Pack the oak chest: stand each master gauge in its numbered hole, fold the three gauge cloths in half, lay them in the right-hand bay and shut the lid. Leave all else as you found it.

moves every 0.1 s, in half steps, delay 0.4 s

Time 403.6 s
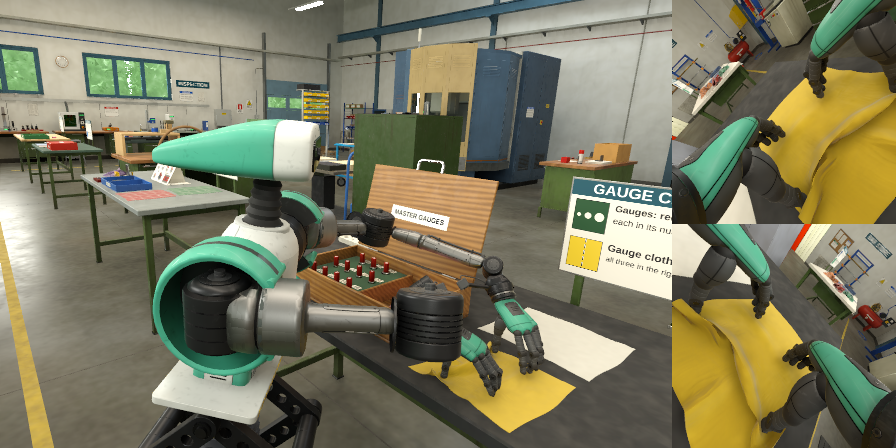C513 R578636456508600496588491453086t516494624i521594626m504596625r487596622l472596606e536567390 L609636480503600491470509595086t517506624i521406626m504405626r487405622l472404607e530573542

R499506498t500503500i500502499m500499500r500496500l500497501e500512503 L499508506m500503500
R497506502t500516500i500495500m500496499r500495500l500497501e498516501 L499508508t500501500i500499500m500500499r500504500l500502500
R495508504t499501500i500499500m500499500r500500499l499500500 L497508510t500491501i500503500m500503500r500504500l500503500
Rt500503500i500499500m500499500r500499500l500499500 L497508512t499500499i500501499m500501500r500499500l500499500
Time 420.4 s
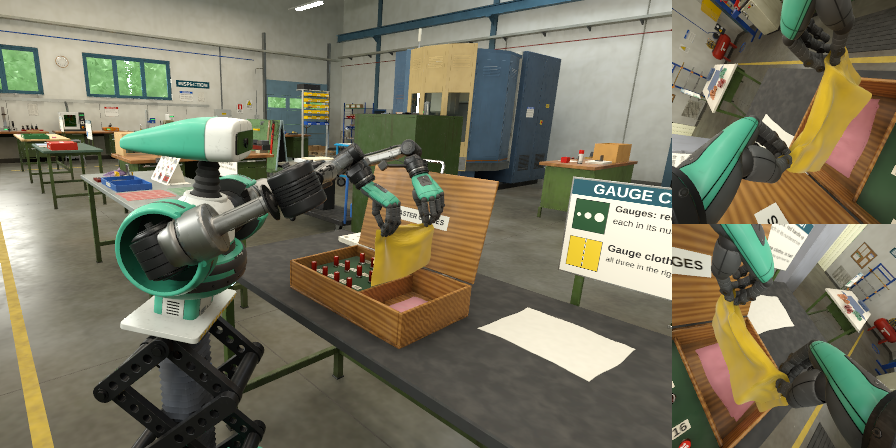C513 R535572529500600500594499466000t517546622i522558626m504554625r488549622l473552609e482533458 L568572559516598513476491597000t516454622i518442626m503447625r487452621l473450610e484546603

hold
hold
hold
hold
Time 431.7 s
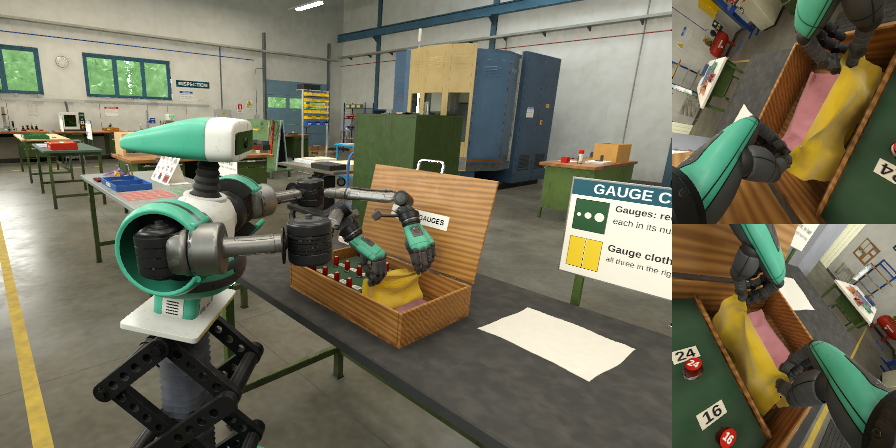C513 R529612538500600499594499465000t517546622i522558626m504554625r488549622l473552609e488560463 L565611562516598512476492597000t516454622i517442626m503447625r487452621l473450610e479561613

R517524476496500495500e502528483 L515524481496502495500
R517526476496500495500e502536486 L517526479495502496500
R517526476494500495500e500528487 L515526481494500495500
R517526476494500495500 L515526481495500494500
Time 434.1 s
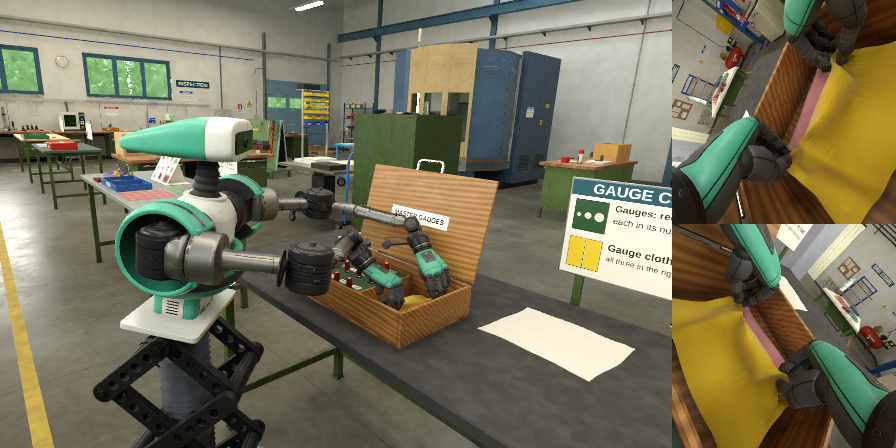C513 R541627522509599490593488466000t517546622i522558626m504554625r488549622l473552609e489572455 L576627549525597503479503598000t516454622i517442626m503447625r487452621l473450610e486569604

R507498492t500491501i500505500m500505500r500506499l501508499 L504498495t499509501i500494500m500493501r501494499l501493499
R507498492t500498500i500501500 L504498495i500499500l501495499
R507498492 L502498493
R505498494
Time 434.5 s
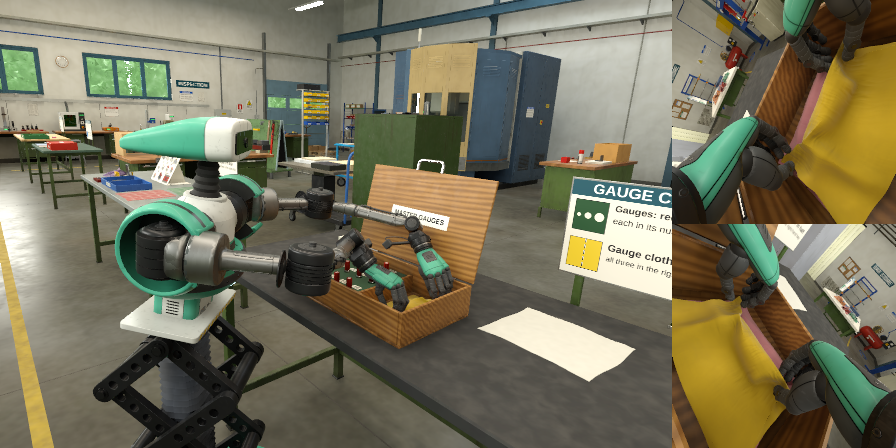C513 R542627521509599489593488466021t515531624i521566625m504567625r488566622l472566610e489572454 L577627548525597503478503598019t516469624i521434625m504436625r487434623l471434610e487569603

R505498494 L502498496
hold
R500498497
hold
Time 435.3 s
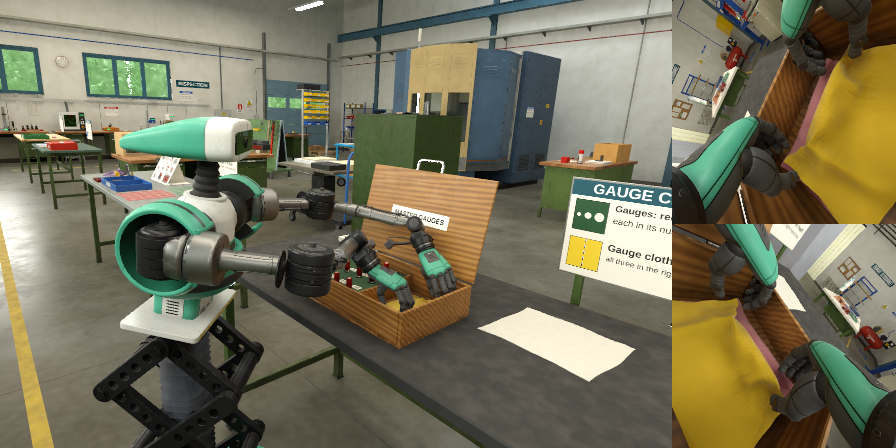C513 R544627519509599489593488466034t515522624i521571625m504571625r488572621l473574609e489572452 L578627547525597503479503598034t515478625i521429625m504429626r488428622l473426609e488569601

hold
hold
R498498501
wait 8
R502500496499500498500t500506500i500496500m500495500r500496500l500495500 L500498500
R505498494496500498500 L500496497
R507498489494500495500i500495500m500495500r500496500l500495500 L500494497
R509498488492500493500t500503500i500498500m500499500r500494500l500495500 L500492497
R510500487492500493500t501511497i500495499m500498499r500494500l500495500 L502490499
R510496487492500493500t500502500i500499500m500499500r500497500l500498500 L502486496
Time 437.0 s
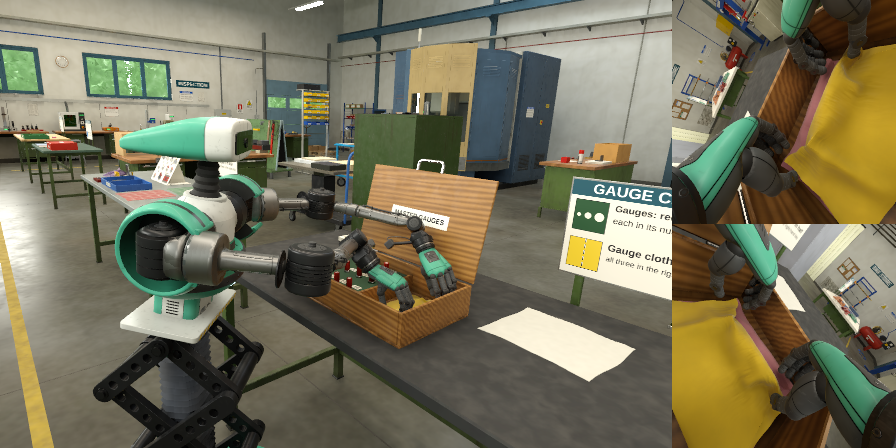C513 R545626518509599489593487466029t515525624i521569625m504569625r488570621l472571609e489572452 L578626547525597503478503598034t515478625i521429625m504429626r488428622l473426609e488569601

R509488488t500506498i500496499m500497499r500497500l500497500 L500482497
R507476492498500497500t499494502i500501501m500500501r500503500l500503500 L502478499
R505468494t500495501 L500474500
R502462496499500498500t500495501 L500470500
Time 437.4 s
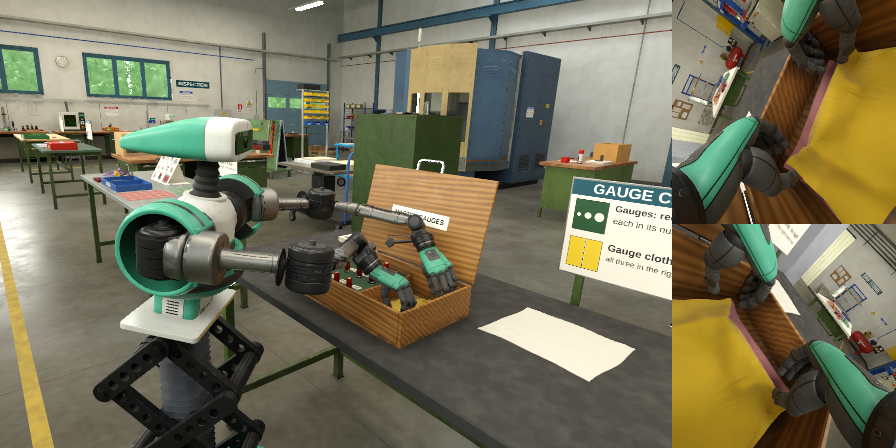C513 R547626516513598484593482467017t516533623i521564625m504565625r488563621l472565609e489571452 L579625546525597503478503598034t515478625i521429625m504429626r488428622l473426609e488569601

R499458498 L498462501
R497450502 L497454502
R495446506 L497448502e498474504
R493444508 L497446502e495472504
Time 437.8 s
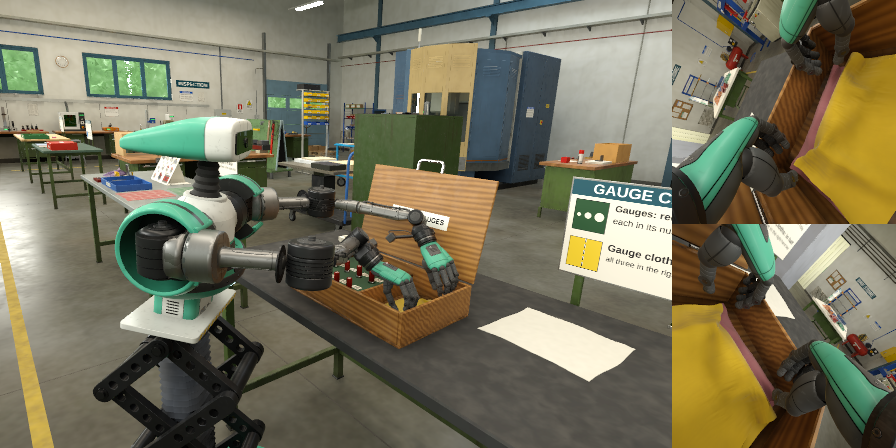C513 R548622514515597482592479467020t515530624i521565626m504565625r488565621l472566609e489568451 L579621546525597503478503598034t515478625i521429625m504429626r488428622l473426609e488567601

R492452509 L497454502
R495464506 L497466502
R497482502 L498484501
hold
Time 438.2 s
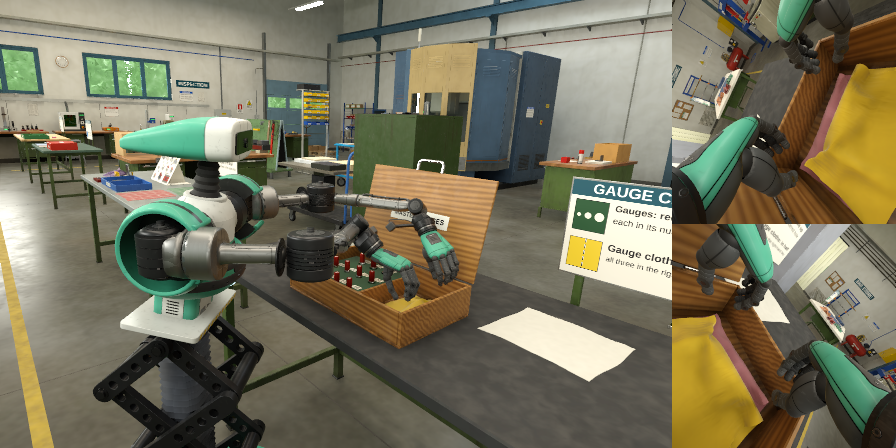C513 R548611515516597482592479467022t515529624i521565626m504565626r488566621l472567609e489564451 L578611546525597503479503598034t515478625i521429625m504429626r488428622l473426609e488564602

hold
hold
hold
hold
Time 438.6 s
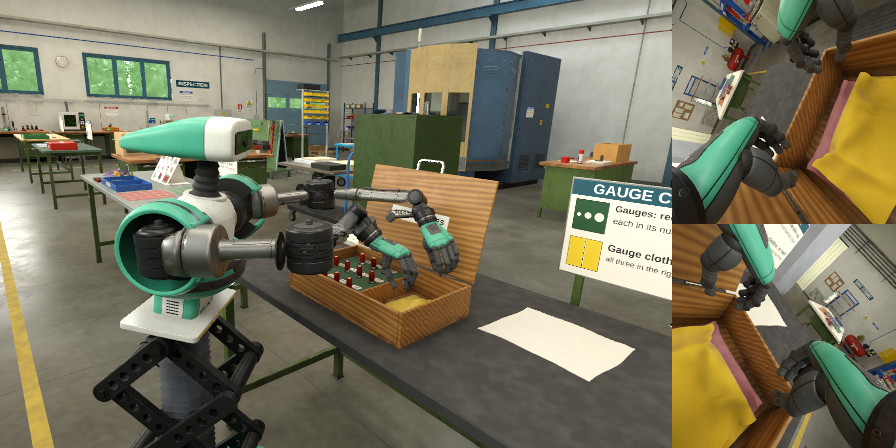C513 R547605516516597482592479467022t515529624i521565626m504565626r488566621l472567609e489560452 L578605547525597503478503598034t515478625i521429625m504429626r488428622l473426609e487560602

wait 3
R505498494500498500500t500498500i500501500m500502500r500501500l500502500 L499498496498496501500t500501500i500498500m500498500r500498500l500498500
R511498484501494502500t500493500i500507500m500507500r500507500l500507500 L503498490497492502500t500507500i500493500m500493500r500493500l500493500
R521496471503488500500t500487500i500513499m500512499r500512500l500512500 L505496481495484504500t500512500i500487500m500487499r500487500l500488500
R529494459503484500500t500484500i500516499m500516499r500516500l500516500e497506447 L509496473495478504500t500516500i500484500m500484499r500485500l500488500
R538494451503480500500t500483500i500517500m500517500r500517500l500516499 L509494465495474506500t501517500i500483500m500483500r500483500l500488498
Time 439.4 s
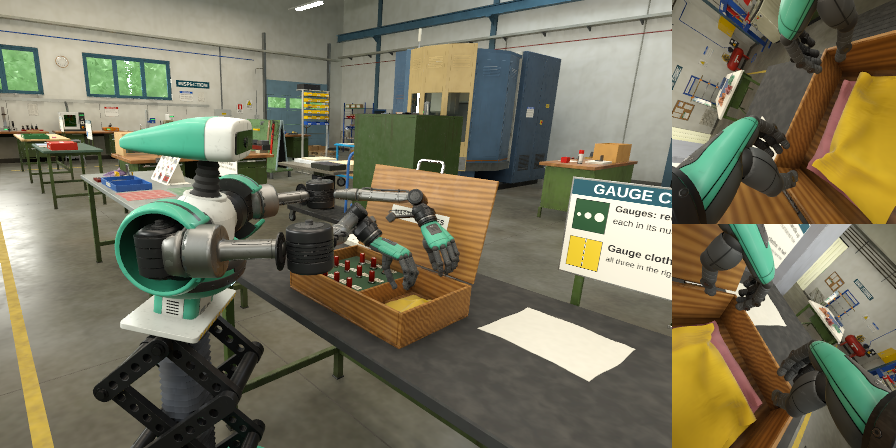C513 R547605516516597482592479467022t515529624i521565626m504565626r488566621l472568609e489560452 L578605547525597503478503598034t515478625i521429625m504429626r488428622l473426609e487560602

R539496449506480501500t500482500i500517500m500517500r500517500l500515497 L507494464494474505500t501518500i500483500m500483500r500483500l500488496
R540494451506480501500t500482500i500514500m500517500r500515500l500513496 L507494464492474506500i500489500l500491497
R539494452504480502500t500487500i500510500m500513500r500511500l500510496 L509494465492472506500e506482485
R537494453504478502500i500506500r500507500 L507494464494472505500i500499500l500497499
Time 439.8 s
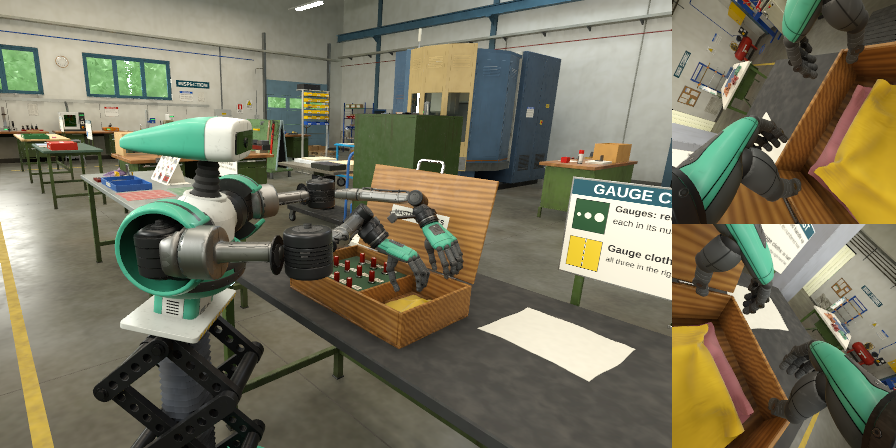C513 R552604509516597484595480475052t515514624i521580625m504580625r487581621l472583610e489560445 L579605543522598502466505594064t514492625i521413625m504413625r487413622l472412609e488560601

R539494452506478501500i500504500r500504500l500502499 L507494464492472503500r500499500l500497499
R539494452506480501500 L508494461492474503500
R540494454504480502500 L508494461492474503500
R540494456504480502500 L508494461492472503500
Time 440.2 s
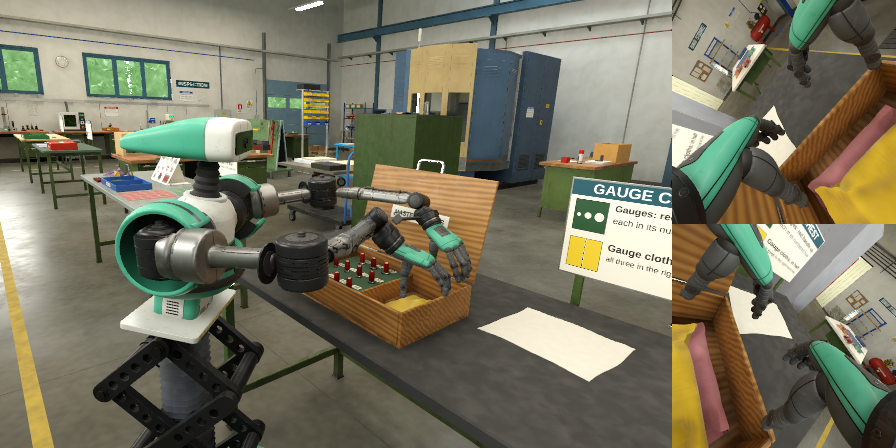C513 R559604501517598489597482487089t515494625i521597625m504599625r487598622l472599605e487561433 L581604536517599501451507587093t515507625i521399625m504399625r487399622l472402605e490558598

R540496456504478502500 L506496459491472505500
R540496456504480502500 L508494458490472503500
R540494456504480502500 L508494458491472502500
R536494459504480502500 L506494459491474502500e509480470
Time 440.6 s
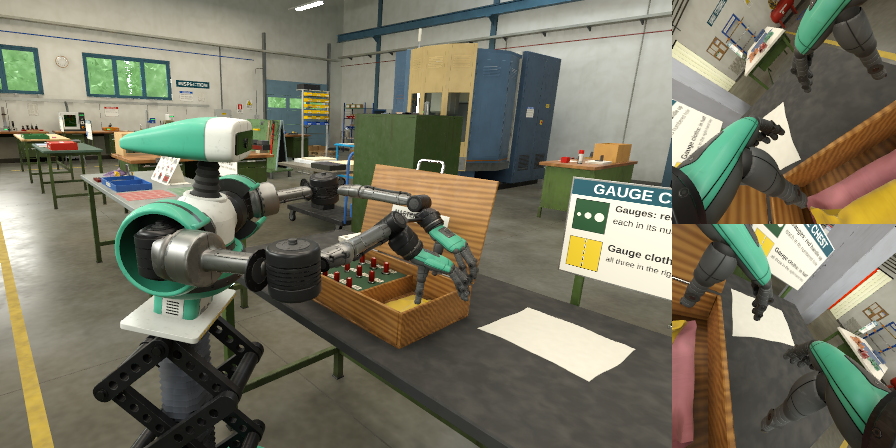C513 R567603492517598495599483501094t515492624i521601625m504601625r487602622l472601604e484562425 L582603528514599500435510576094t515507624i521399625m504399625r487398622l472400605e491555594

R535496463504482502500 L507496464491476502500e508478468
R526498472504486502500 L506496472494482502500e506488475
R518496484501490502500 L502496480497488500500e505494484
R507500492 L501500492e503496490
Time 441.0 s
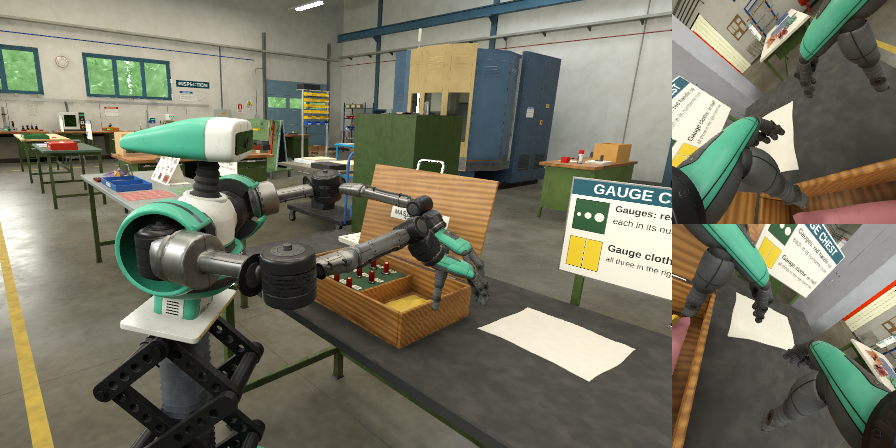C513 R575602483515599500598485515094t515493624i521601625m504601625r487602622l472601604e482563420 L584602520512599496421512560093t515507624i521399625m504399625r487398622l472400605e493552589

L500498497500498500500e499494496
Le499496498
hold
hold
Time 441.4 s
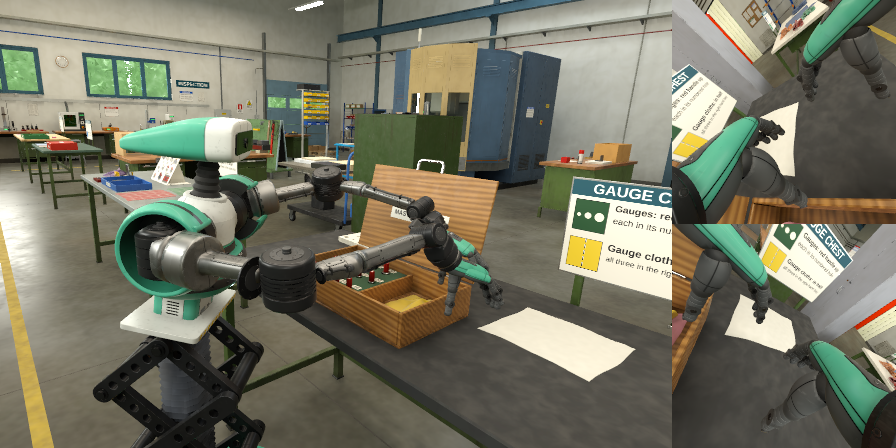C513 R581602477513599504596487526094t515493624i521601625m504601625r487602622l472601604e482564420 L585602513512599493414514548093t515507624i521399625m504399625r487398622l472400605e494549584

B502497503
B504491507
B508483513
B511476518
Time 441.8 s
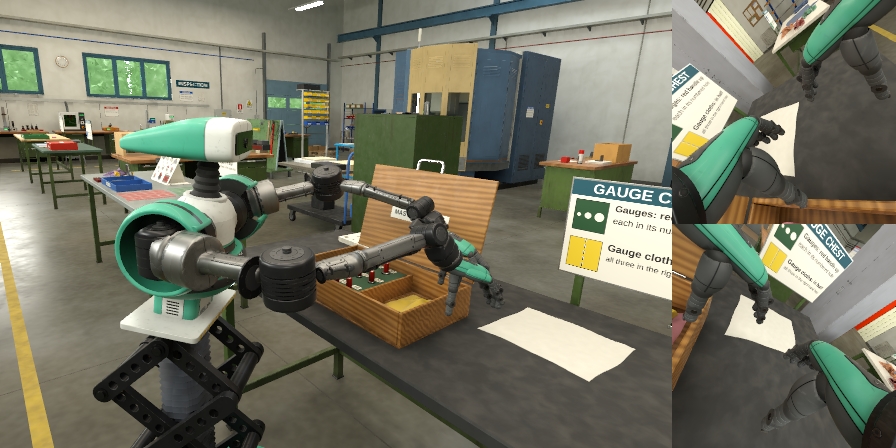C513 R581601477513599503596486526094t515493624i521601625m504601625r487602622l472601604e482564420 L585601513512599494413514548093t515507624i521399625m504399625r487398622l472400605e494548583

L501500494500500500500 B515470523
B518464527
L502500499 B521458532
B524452536
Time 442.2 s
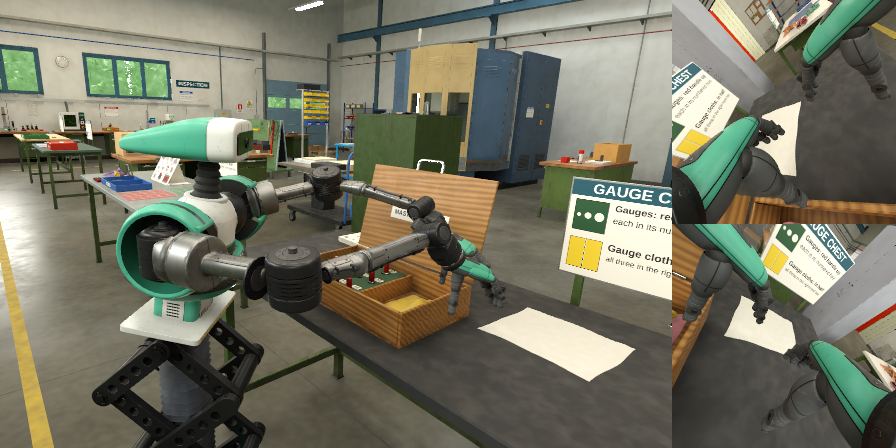C513 R583601477513599503595486528094t515493624i521601625m504601625r487602622l472601604e485564418 L587601514512599494412514546093t515507624i521399625m504399625r487398622l472400605e494548582

B527448540
B529444544
B531440547
B533437549
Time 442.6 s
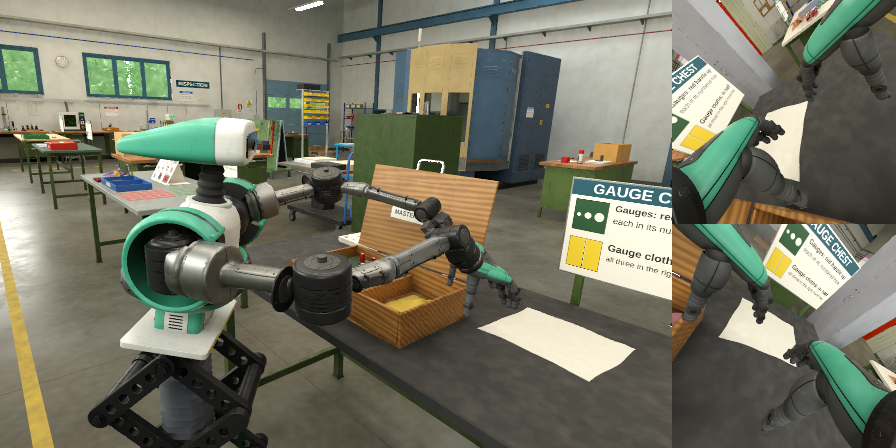C513 R590601475513599504593486535094t515493624i521601625m504601625r487602622l472601604e497564410 L591601512513599494409514540093t515507624i521399625m504399625r487398622l472400605e494548573

B534435550
B535433552
B535432553
B536432553
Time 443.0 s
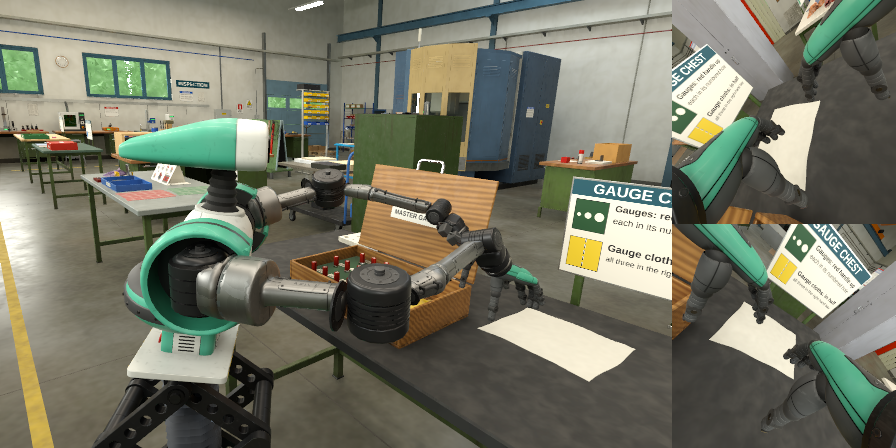C513 R604601474512599506587486547094t515493624i521601625m504601625r487602622l472601604e518564398 L600601511514599496405514527093t515507624i521399625m504399625r487398622l472400605e496548560

B536433552
B535434552
B534435550
B532438548
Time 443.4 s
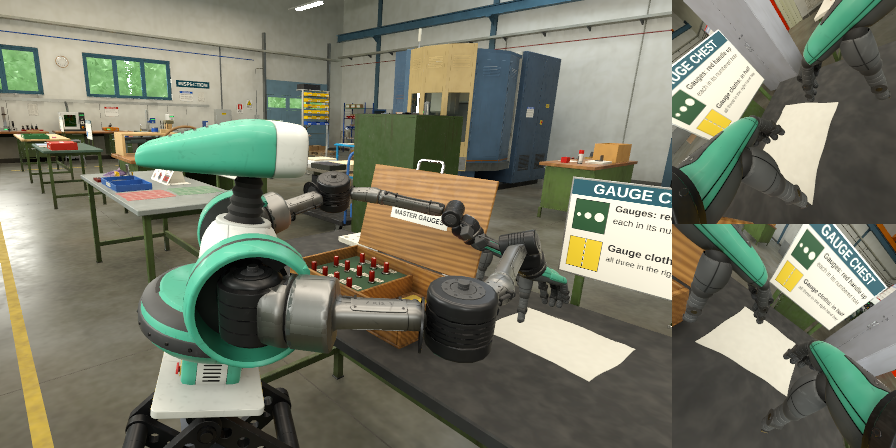C513 R620601475511599508579486560094t515493624i521601625m504601625r487602622l472601604e545564387 L610601511514599498402514513093t515507624i521399625m504399625r487398622l472400605e499548544

B530441545
B528445543
B526449539
B523455535
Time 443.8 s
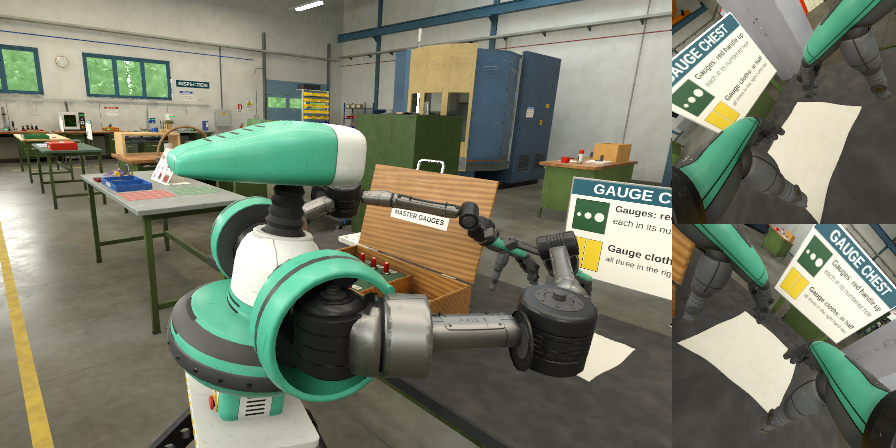C513 R633601478510599509571486569094t515493624i521601625m504601625r487602622l472601604e574564381 L619601512514599500401514500093t515507624i521399625m504399625r487398622l472400605e505548529

B520460531
B517466526
B513472521
B510479516
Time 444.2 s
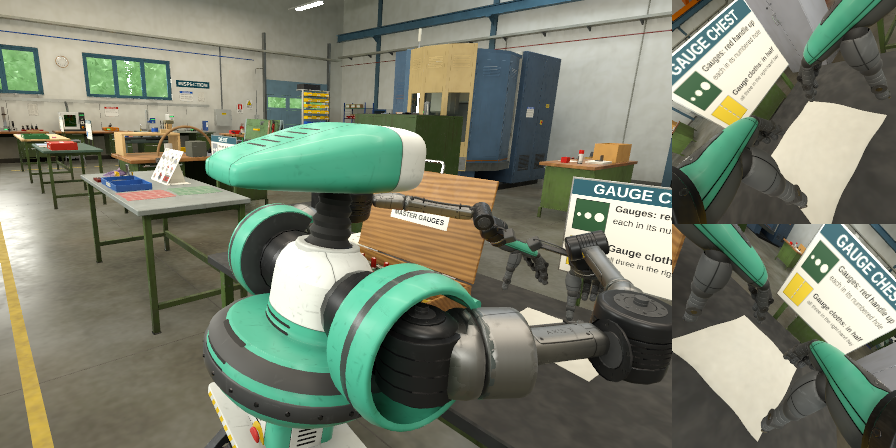C513 R646601483508599511561486578094t515493624i521601625m504601625r487602622l472601604e599564378 L628601514514599502402514486093t515507624i521399625m504399625r487398622l472400605e512548517

B507486511
B504493506
hold
hold
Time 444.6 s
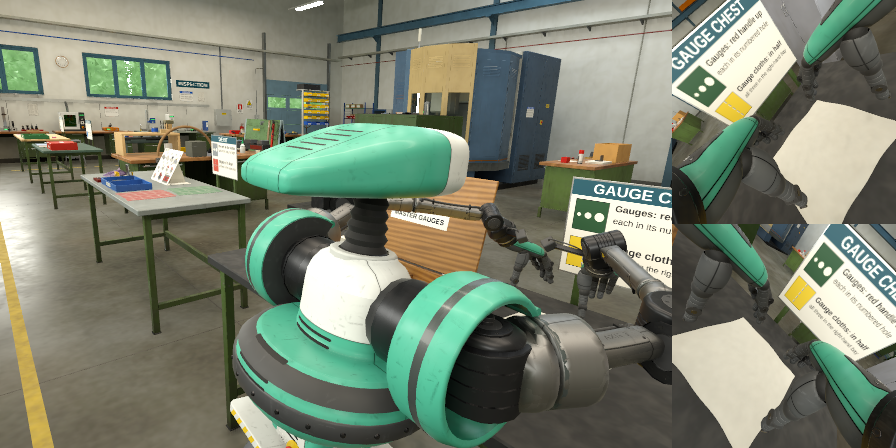C513 R653602486508599511555486582094t515493624i521601625m504601625r487602622l472601604e614564378 L633602516513599503403514480093t515507624i521399625m504399625r487398622l472400605e517548510

hold
hold
hold
hold
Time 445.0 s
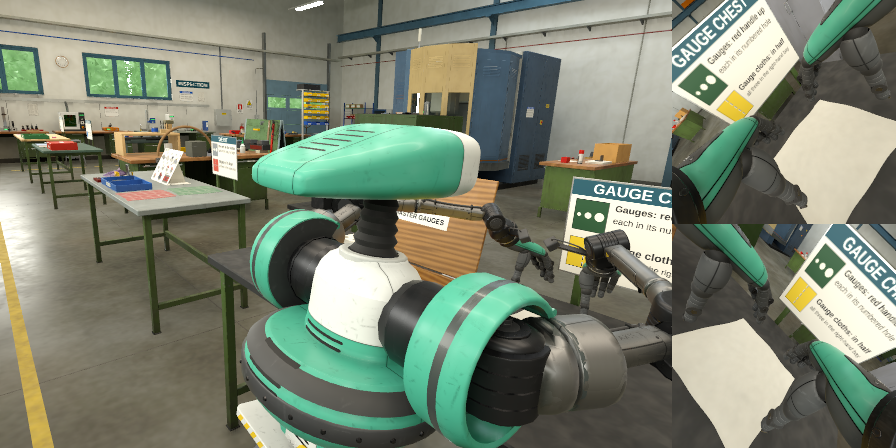C513 R654601487507599511554486583094t515493624i521601625m504601625r487602622l472601604e618564379 L633602517513599503403514478093t515507624i521399625m504399625r487398622l472400605e519548509

hold
hold
hold
hold
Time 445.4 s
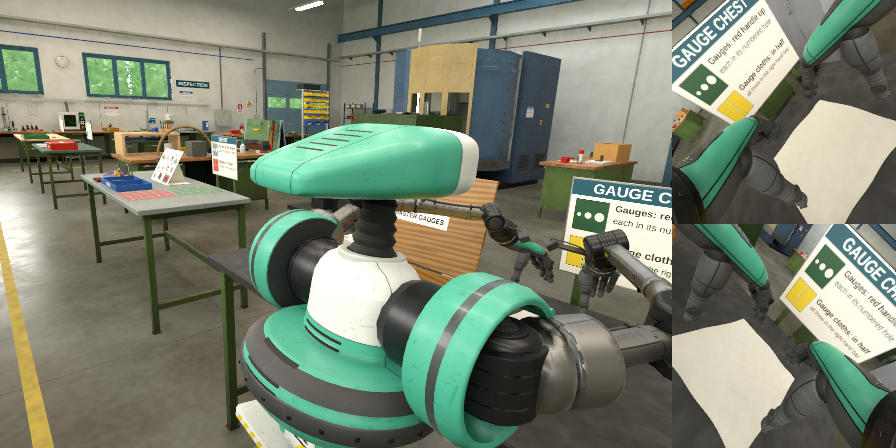C513 R654601487508599511554486583094t515493624i521601625m504601625r487602622l472601604e618564379 L633601517514599503403514478093t515507624i521399625m504399625r487398622l472400605e519548509

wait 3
R498510501 L498510501
R498524501 L500524503500502500500
R500548503 L501548507
R501568504 L501566512500504500500
R501582507 L501580512500504500500
